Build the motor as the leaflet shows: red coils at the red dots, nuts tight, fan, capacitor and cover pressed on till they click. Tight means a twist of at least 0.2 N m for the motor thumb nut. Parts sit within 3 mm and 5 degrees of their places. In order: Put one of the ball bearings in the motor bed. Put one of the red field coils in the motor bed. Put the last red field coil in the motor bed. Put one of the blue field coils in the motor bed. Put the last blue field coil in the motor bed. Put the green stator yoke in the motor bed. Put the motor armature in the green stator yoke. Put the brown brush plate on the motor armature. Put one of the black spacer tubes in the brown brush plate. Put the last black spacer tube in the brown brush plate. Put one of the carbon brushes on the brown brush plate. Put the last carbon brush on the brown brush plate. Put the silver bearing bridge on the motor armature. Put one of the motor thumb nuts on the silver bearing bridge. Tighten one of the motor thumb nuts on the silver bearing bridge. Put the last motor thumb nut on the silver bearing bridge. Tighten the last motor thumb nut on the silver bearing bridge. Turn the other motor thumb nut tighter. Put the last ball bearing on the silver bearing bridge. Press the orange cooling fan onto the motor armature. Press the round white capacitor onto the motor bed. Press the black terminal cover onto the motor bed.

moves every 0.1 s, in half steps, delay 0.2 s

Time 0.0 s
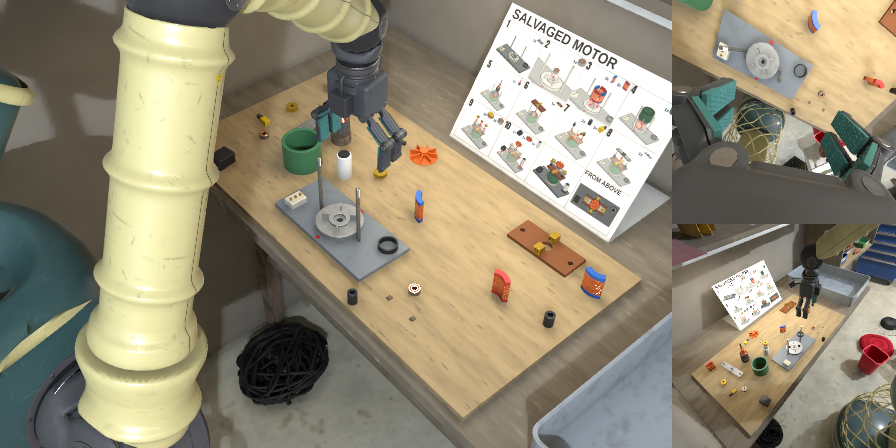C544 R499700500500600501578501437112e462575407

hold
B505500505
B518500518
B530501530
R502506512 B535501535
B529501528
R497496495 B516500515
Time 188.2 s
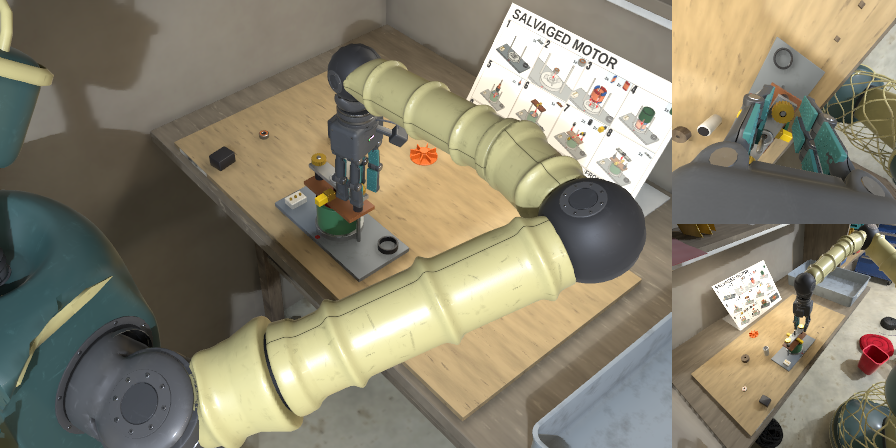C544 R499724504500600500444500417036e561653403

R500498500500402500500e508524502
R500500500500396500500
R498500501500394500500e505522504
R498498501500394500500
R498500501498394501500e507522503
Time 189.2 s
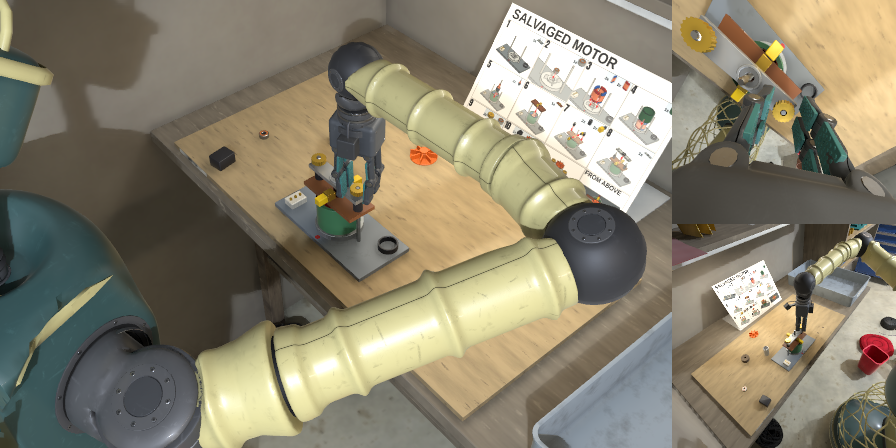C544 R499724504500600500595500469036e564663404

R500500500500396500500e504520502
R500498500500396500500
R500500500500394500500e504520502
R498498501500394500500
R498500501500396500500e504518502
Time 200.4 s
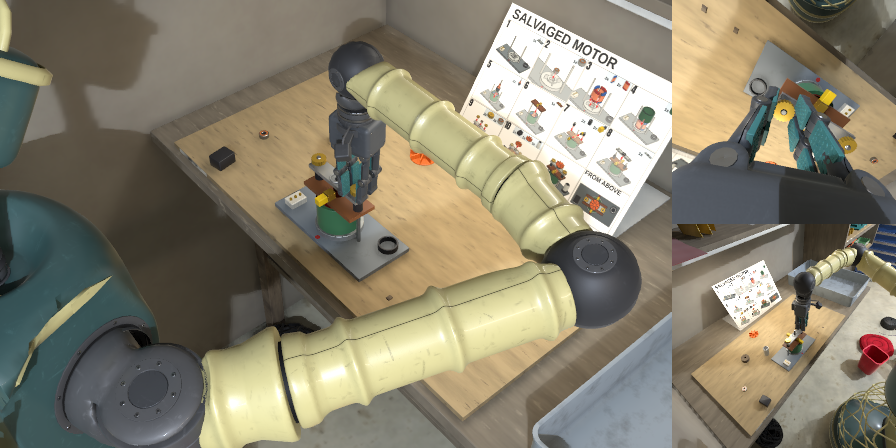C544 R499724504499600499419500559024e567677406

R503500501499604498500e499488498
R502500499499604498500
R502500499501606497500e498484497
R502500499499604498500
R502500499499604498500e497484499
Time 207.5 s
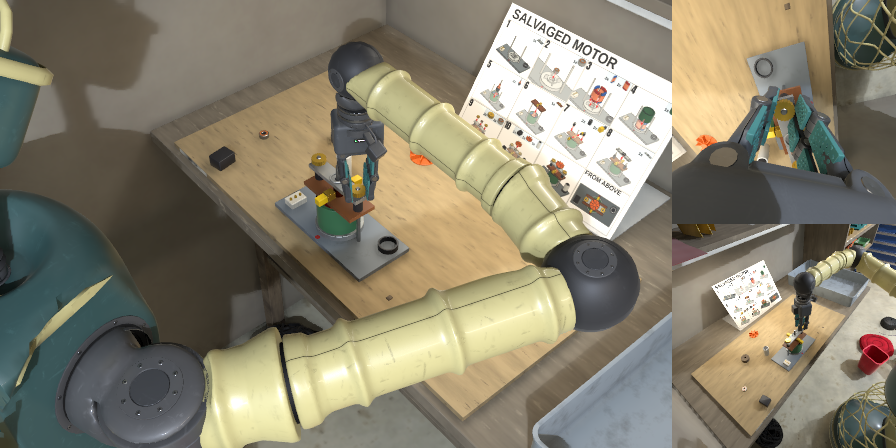C544 R499724504500600500400500493024e567679407

R500500500499604498500e501492497
R500500500499606498500
R500500500499606498500e499486498
R502500499499606498500
R502500499499604498500e499486496
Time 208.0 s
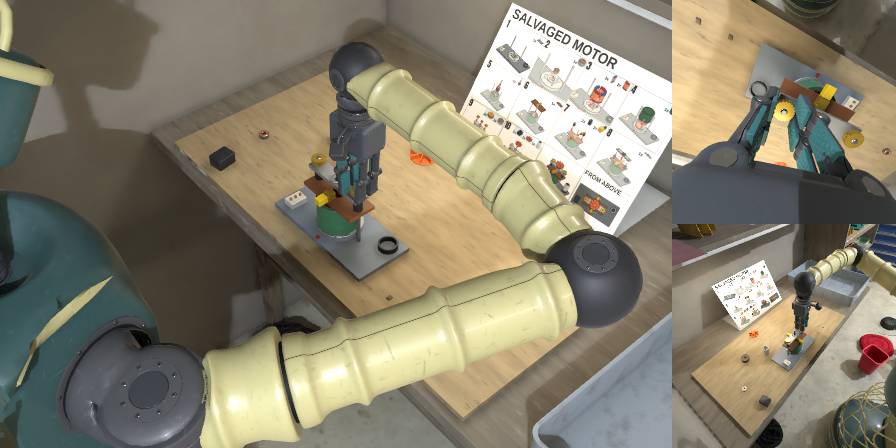C544 R499724504499600500434500575024e567676406

R502500499499604498500
R502500499499604498500e497484499
R502500499499604498500
R502500499499606498500e497486499
R502500499499606498500
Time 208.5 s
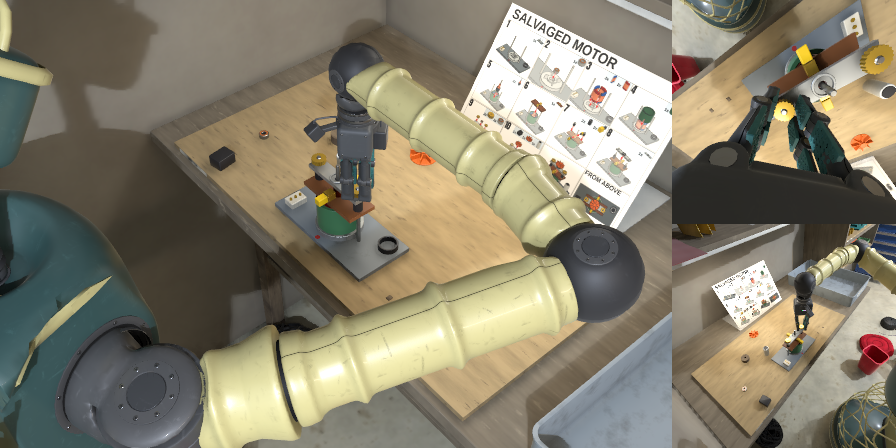C544 R499724504499600500516500599024e566672405

R502500499500604500500e496482498
R502500499498604501500e497488499
R502500499497604499500
R502500499499604498500e496482501
R502500499499606498500
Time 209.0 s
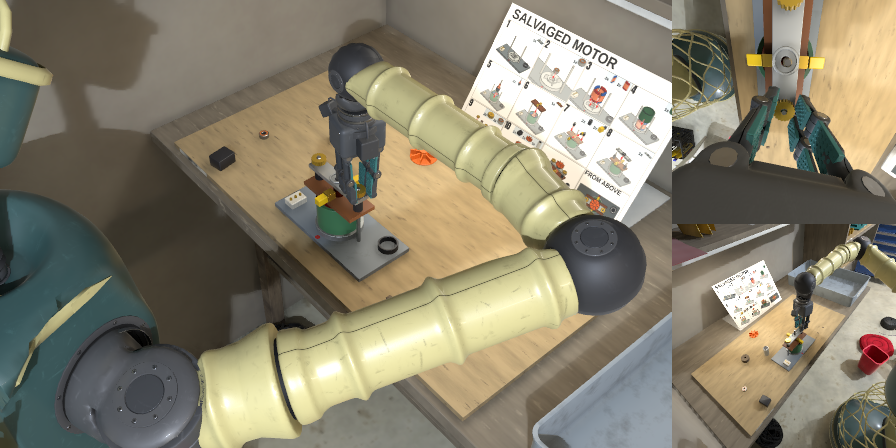C544 R499724504499600500595500532024e566668404

R502500499500606500500e496484498
R502500499500604500500e496486498
R502500499499604498500e496482498
R502500499499604498500e494478499
R502500499500604500500e494480499
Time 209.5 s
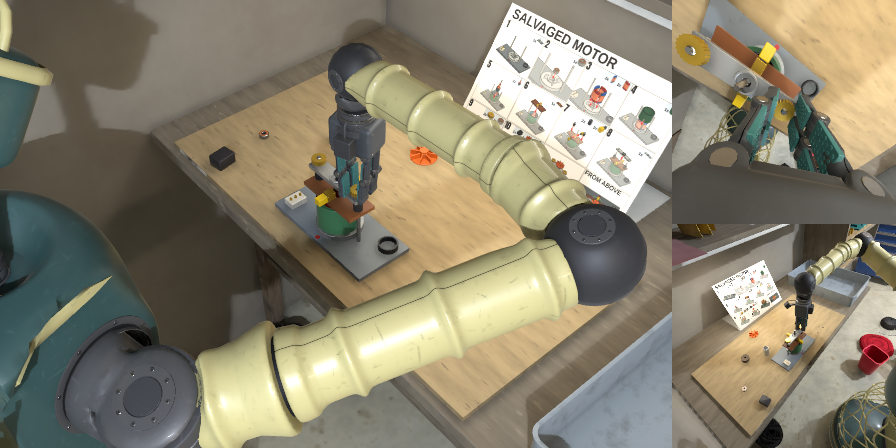C544 R499724504500600500579500439024e564663404

R502500499500606500500e494482499
R502500499500606500500
R502500499499604498500e493478500
R502500499499598498500
R502500499500586500500e494484499
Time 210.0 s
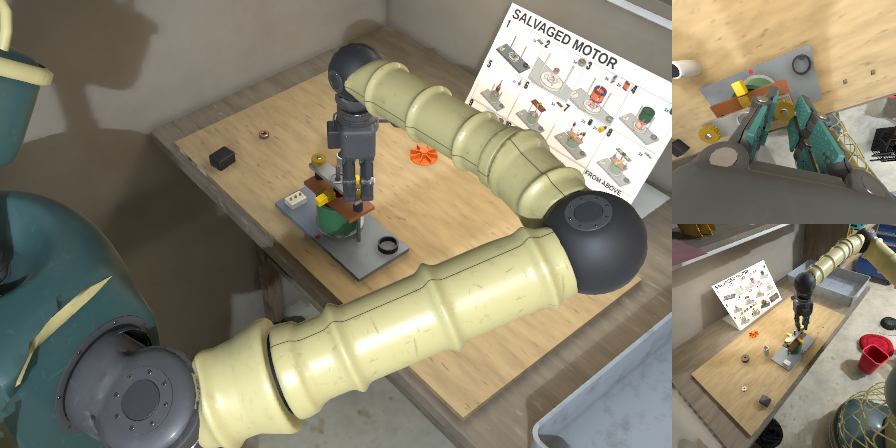C544 R499724504500600501503501400024e563658403

R502500499500558500500
R502500499500526500500
hold
hold
R502500499499500498515
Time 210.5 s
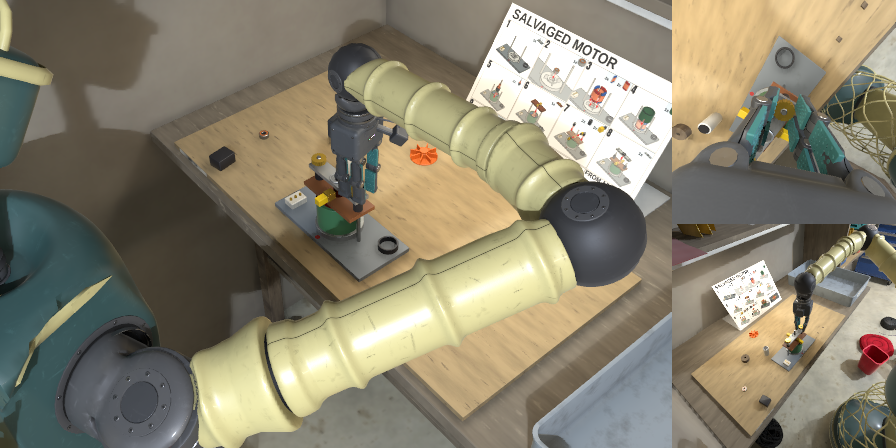C544 R499724504500600501442500418024e562654403

R502500499499500498512
R500500500500498500500
hold
R500498500500492500500
R500498500500464500500e503510501
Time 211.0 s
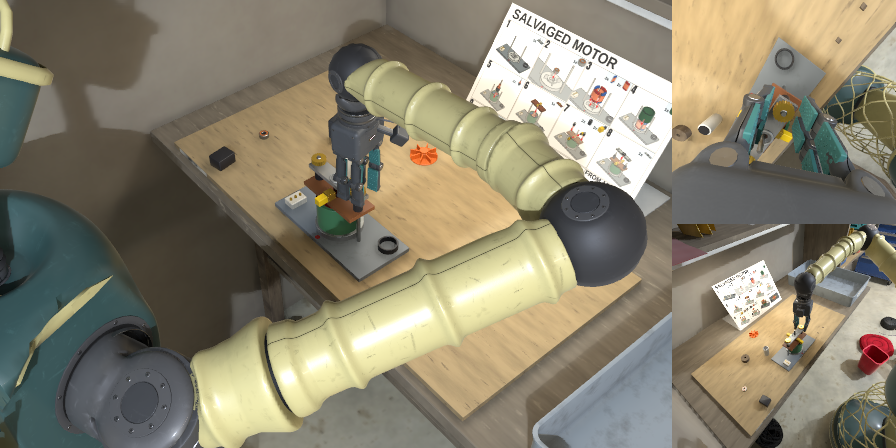C544 R499724504500600500442500418036e562654403

R500500500500434500500
R498500501500414500500e505520504
R498500501500402500500e506524506
R498500501498396501500e506524506
R500500500500394500500
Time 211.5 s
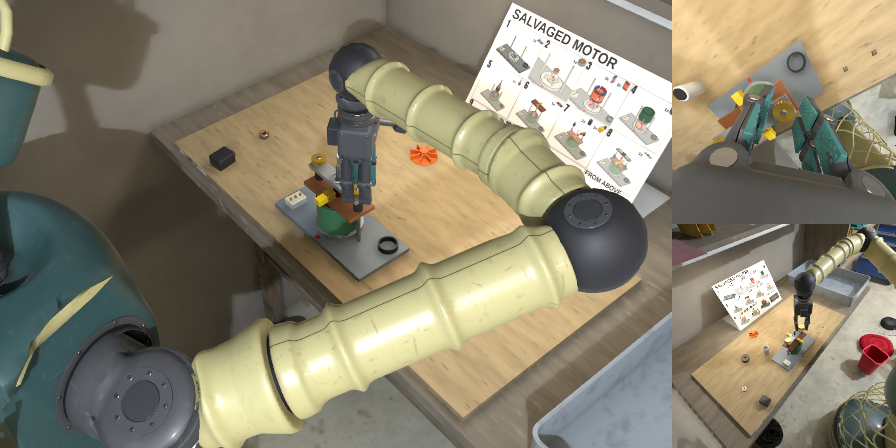C544 R499724504500600500491500400036e563657403

R499500498500396500500e504520502
R497498499500396500500
R498500501500396500500e505520504
R498500501500396500500e505520504
R500502500500396500500e505524504
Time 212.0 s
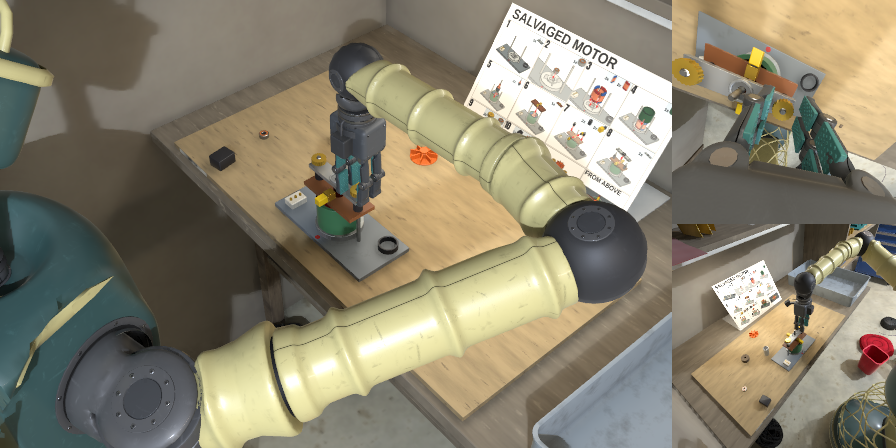C544 R499724504500600500578500438036e564662404

R500500500500396500500
R500500500500394500500e504518502
R498498501500394500500
R500500500500396500500e504520502
R500500500500396500500
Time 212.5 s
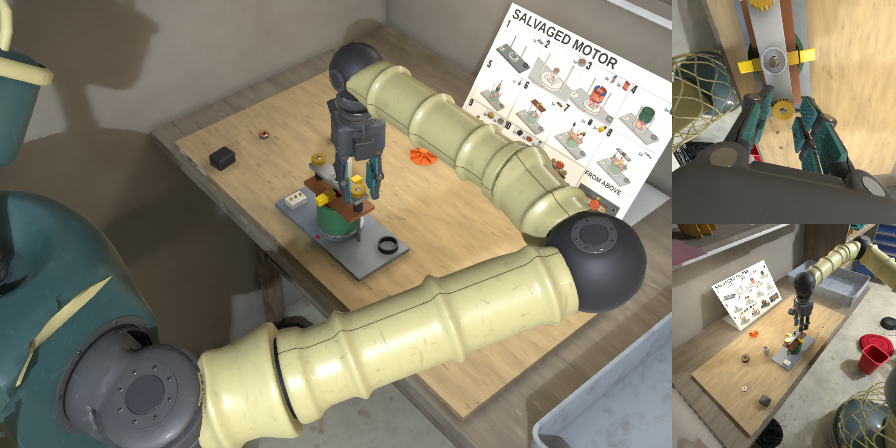C544 R499724504500600500595500531036e565667405

R497502499500396500500e502516503
R497500499500396500500e502516503
R498500501500396500500
R500500500500394500500e504518499
R500500500500396500500
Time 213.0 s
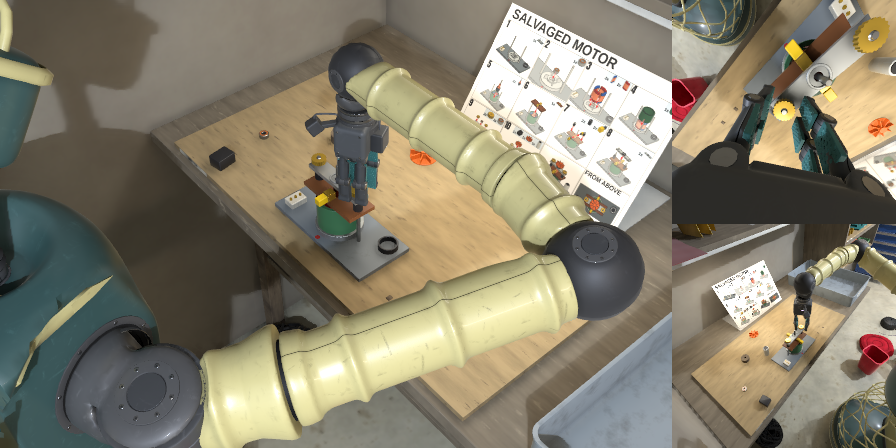C544 R499724504500600500528500596036e566672405

R500500500500396500500e503516501
R498498501500396500500
R497500499500394500500e502518503
R498498501500394500500
R500500500500396500500e503516501
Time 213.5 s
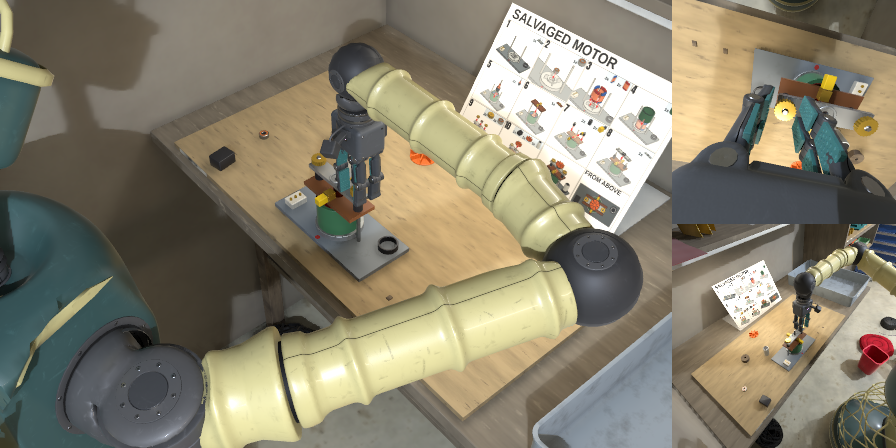C544 R499724504500600500436500577036e566675406

R498500501500398500500
R497500499500406500500e503516501
R500500500500420500500
R500500500500452500500
R500500500500482500500
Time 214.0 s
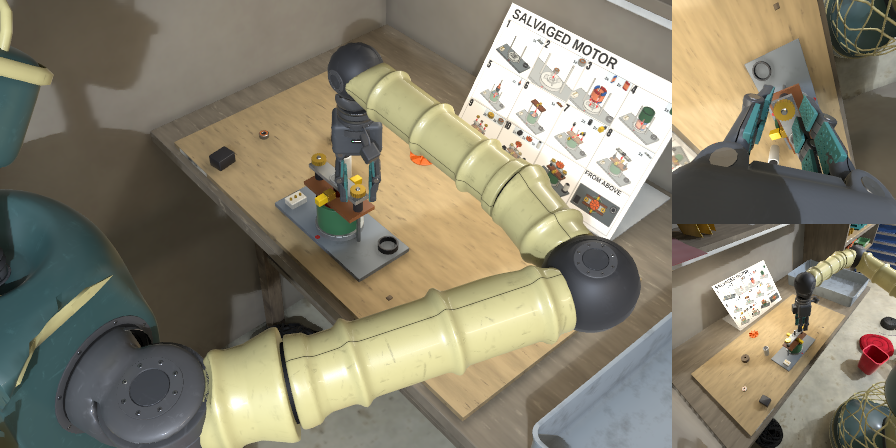C544 R499724504500600500400500494036e567679407

hold
hold
R498498501500500500479
hold
hold
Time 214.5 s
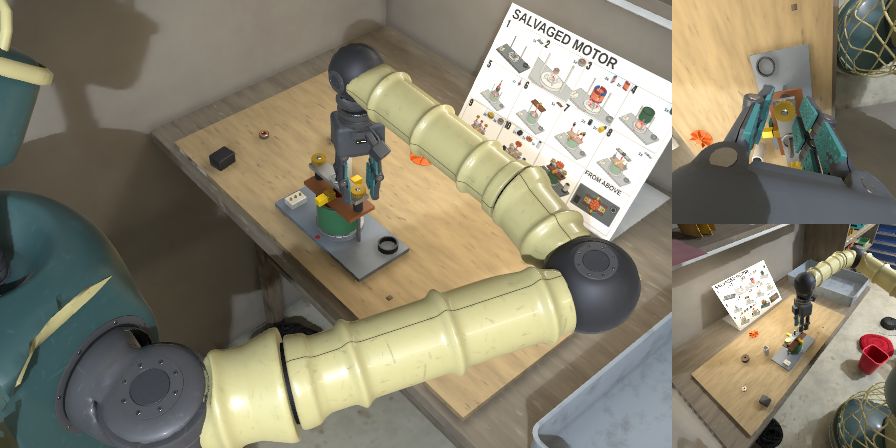C544 R499724504500600500402500480036e567679406

hold
R500500500500504500500
R500500500500528500500e500502500
R500500500500556500500
R500500500500580500500e499492498
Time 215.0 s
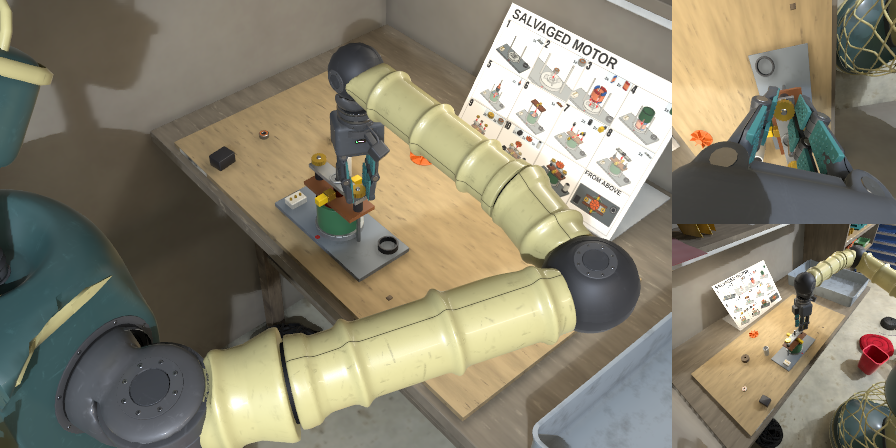C544 R499724504500600500401500483024e567679407

R500500500500596500500
R501500502500602500500e499488498
R503500501500602500500e499492498
R503500501500602500500
R502500499499604498500e497484499
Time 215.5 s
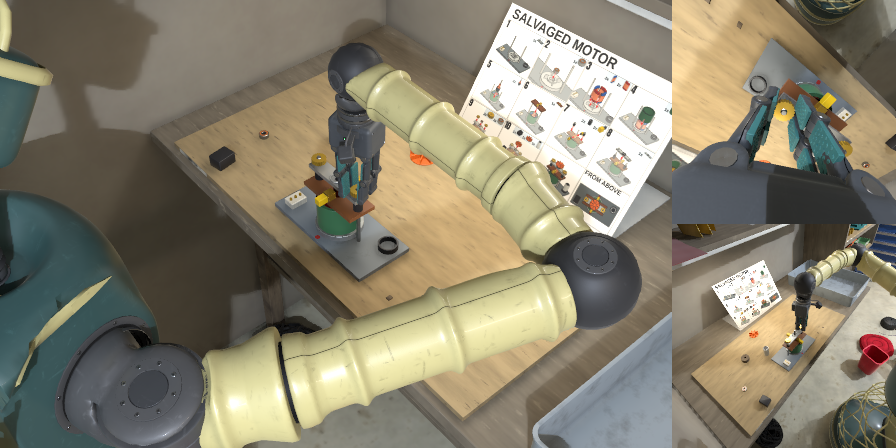C544 R499724504500600500420500560024e567677406

R502500499499604498500
R502500499499602498500e499488498
R502500499499602498500
R502500499499604498500e497486499
R502500499499604498500
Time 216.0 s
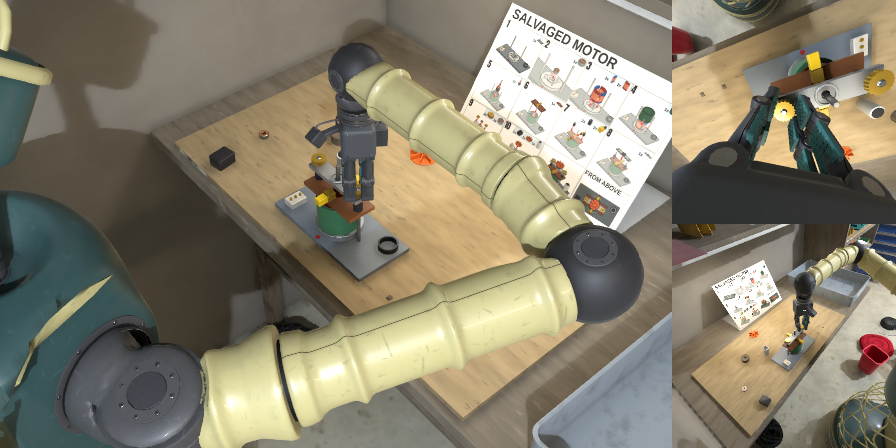C544 R499724504500600500504500600024e566673405

R502500499499602498500e497486499
R502500499499602498500
R502500499500602500500e496486501
R502500499500604500500
R502500499500604500500e496484498
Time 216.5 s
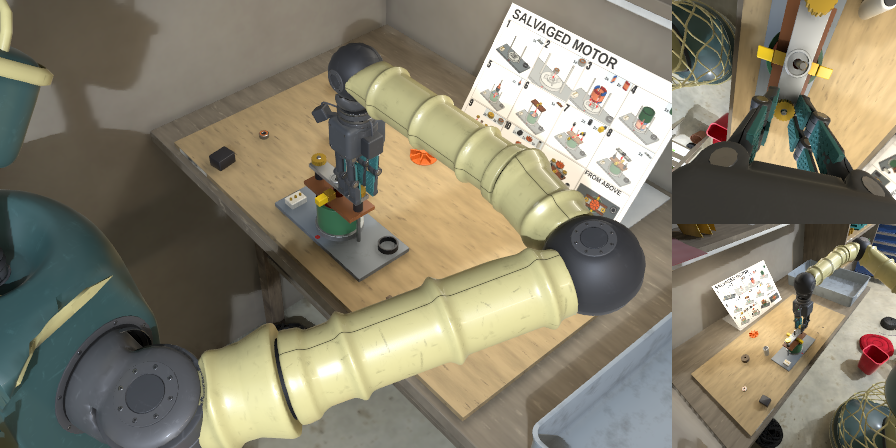C544 R499724504500600500584500554024e566669405

R502500499499602498500e497486499
R502500499497602499500
R502500499499604498500e496482498
R502500499499604498500
R502500499500604500500e496484498
